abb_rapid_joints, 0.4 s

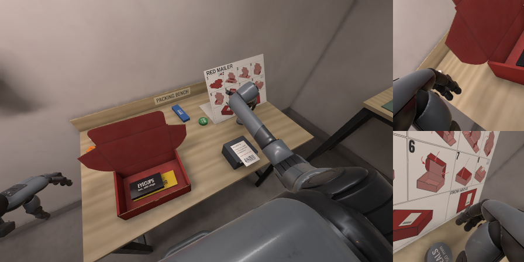R joints 15 35 -1 82 2 -79 62, 582 -528 84, 0 0 -100, 50 -87 0, 82, tips 17 -2 124, 28 95 125, 6 96 125, -17 96 121. L joints -20 50 8 137 53 -69 0, 433 319 152, 0 1 -100, -90 43 0, 82, tips 16 2 123, 28 -95 125, 6 -96 125, -17 -96 121. Torso joints 702. Base. Head -24 50. Camera 121 -32 652, 59 -26 -77, -41 -91 0
T_ROB_R: MoveAbsJ [15.2,34.7,-1.0,82.3,2.2,-79.3,61.7], vmax, fine, tool0;
T_ROB_R: g_MoveTo 81.9;
T_ROB_R: Set_thumb [16.9,-2.5,123.8];
T_ROB_R: Set_index [28.0,95.5,124.9];
T_ROB_R: Set_middle [5.6,96.3,124.8];
T_ROB_R: Set_ring [-17.0,96.1,121.3];
T_ROB_L: MoveAbsJ [-20.1,50.5,7.7,136.7,53.0,-68.8,0.4], vmax, fine, tool0;
T_ROB_L: g_MoveTo 81.6;
T_ROB_L: Set_thumb [16.3,2.4,123.5];
T_ROB_L: Set_index [28.0,-95.4,124.7];
T_ROB_L: Set_middle [5.6,-96.0,124.7];
T_ROB_L: Set_ring [-17.0,-96.4,120.8];
Set_torso [701.8];
Set_base [0.0,0.0,0.0];
Set_head [-24.0,49.9];

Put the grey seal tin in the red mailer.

T_ROB_R: MoveAbsJ [14.9,34.3,-1.3,81.4,1.9,-78.1,62.1], vmax, fine, tool0;
T_ROB_R: g_MoveTo 82.0;
T_ROB_R: Set_thumb [16.8,-2.8,123.8];
T_ROB_R: Set_index [28.0,95.6,124.9];
T_ROB_R: Set_middle [5.6,96.4,124.8];
T_ROB_R: Set_ring [-17.0,95.5,121.1];
T_ROB_L: Set_thumb [17.1,2.3,123.5];
T_ROB_L: Set_index [28.2,-95.4,124.7];
T_ROB_L: Set_middle [5.6,-95.8,124.7];
T_ROB_L: Set_ring [-17.4,-96.2,120.8];
Set_head [-23.9,49.9];
